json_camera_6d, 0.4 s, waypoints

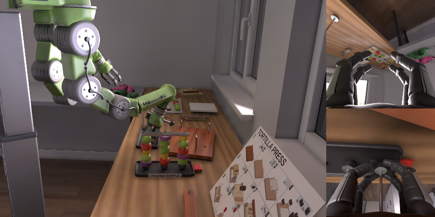R -75 155 1382, -37 89 26, 4 29 -95, 9, tips 18 -12 147, 18 13 147, -18 13 147, -18 -13 147. L -293 -165 1681, 40 64 66, -73 -22 65, 44, tips 18 30 146, 18 -30 147, -18 -30 147, -18 30 147. Base. Camera 585, 2 -96 -29
{"right": {"position": [-0.075, 0.155, 1.382], "rotation": [0.929, 0.340, 0.145, 0.041, 0.294, -0.955], "gripper": 0.009, "thumb": [0.018, -0.012, 0.147], "index": [0.018, 0.013, 0.147], "middle": [-0.018, 0.013, 0.147], "ring": [-0.018, -0.013, 0.147]}, "left": {"position": [-0.293, -0.165, 1.681], "rotation": [-0.561, 0.740, -0.372, -0.725, -0.223, 0.651], "gripper": 0.044, "thumb": [0.018, 0.030, 0.146], "index": [0.018, -0.030, 0.147], "middle": [-0.018, -0.030, 0.147], "ring": [-0.018, 0.030, 0.147]}, "base": [0.000, 0.000, 0.000]}

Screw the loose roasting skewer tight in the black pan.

{"right": {"position": [-0.074, 0.155, 1.383], "rotation": [0.931, 0.339, 0.135, 0.033, 0.291, -0.956], "gripper": 0.000, "thumb": [0.018, 0.014, 0.133], "index": [0.018, -0.021, 0.126], "middle": [-0.018, -0.021, 0.126], "ring": [-0.018, 0.021, 0.125]}, "left": {"position": [-0.293, -0.164, 1.681], "rotation": [-0.561, 0.740, -0.371, -0.725, -0.223, 0.651], "gripper": 0.044, "thumb": [0.019, 0.030, 0.146], "index": [0.018, -0.030, 0.147], "middle": [-0.018, -0.030, 0.146], "ring": [-0.018, 0.031, 0.146]}, "base": [0.000, 0.000, 0.000]}
